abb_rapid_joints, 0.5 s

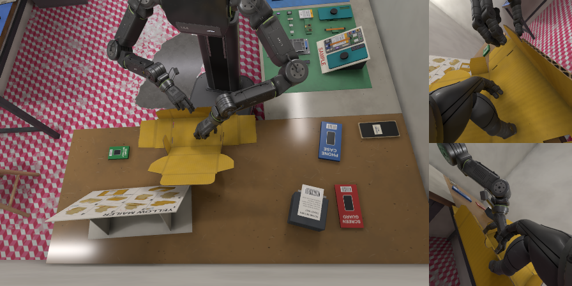R joints 30 39 -54 128 33 -40 17, 431 19 77, 29 43 -85, 48 71 52, 38, tips 11 15 104, 20 65 105, 5 66 105, -8 34 56, -18 33 51. L joints 50 47 -63 108 61 -55 -8, 506 113 15, 13 5 -99, -49 87 -2, 60, tips 13 -3 104, 20 -76 105, 6 -76 105, -8 -34 55, -18 -33 50. Torso joints 659. Base. Camera 935 375 1089, -34 -19 -92, -25 96 -11
T_ROB_R: MoveAbsJ [30.2,39.0,-53.7,127.5,33.2,-40.5,16.7], vmax, fine, tool0;
T_ROB_R: g_MoveTo 38.0;
T_ROB_R: Set_thumb [10.5,14.8,104.0];
T_ROB_R: Set_index [20.0,65.3,105.4];
T_ROB_R: Set_middle [5.3,65.5,105.1];
T_ROB_R: Set_ring [-8.5,33.6,56.0];
T_ROB_R: Set_little [-17.6,32.6,50.5];
T_ROB_L: MoveAbsJ [50.3,46.7,-63.5,108.3,61.2,-55.2,-8.5], vmax, fine, tool0;
T_ROB_L: g_MoveTo 59.8;
T_ROB_L: Set_thumb [12.7,-3.5,103.9];
T_ROB_L: Set_index [20.1,-76.0,105.3];
T_ROB_L: Set_middle [5.6,-75.8,105.2];
T_ROB_L: Set_ring [-8.1,-34.0,55.2];
T_ROB_L: Set_little [-18.1,-32.9,49.8];
Set_torso [659.0];
Set_base [0.0,0.0,0.0];

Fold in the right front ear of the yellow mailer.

T_ROB_R: MoveAbsJ [27.3,38.8,-53.2,131.4,28.8,-46.5,20.0], vmax, fine, tool0;
T_ROB_R: g_MoveTo 39.9;
T_ROB_R: Set_thumb [12.1,13.0,104.0];
T_ROB_R: Set_index [20.0,65.4,105.4];
T_ROB_R: Set_little [-18.1,32.6,50.7];
T_ROB_L: MoveAbsJ [49.7,46.6,-63.9,107.7,60.8,-54.6,-8.9], vmax, fine, tool0;
T_ROB_L: g_MoveTo 60.6;
T_ROB_L: Set_thumb [15.7,-3.0,104.1];
T_ROB_L: Set_index [21.0,-74.9,105.3];
T_ROB_L: Set_middle [5.6,-75.9,105.2];
T_ROB_L: Set_ring [-8.2,-34.0,54.9];
T_ROB_L: Set_little [-17.6,-33.0,49.8];
Set_base [-0.1,-0.1,0.0];
